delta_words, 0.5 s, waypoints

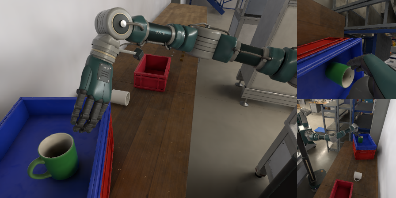R -150 316 365, -63 78 0, 36 29 -89, 96, tips 15 -13 123, 22 106 124, 4 106 126, -13 107 122, -28 102 103. Camera 1558, 4 60 80, 100 -6 0

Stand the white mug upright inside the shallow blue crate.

R right 16 up 7 away 115 tipaway 25 ccw 23 tipleft 2 close 1t500501500i500500501m500500500r500500500l499502498
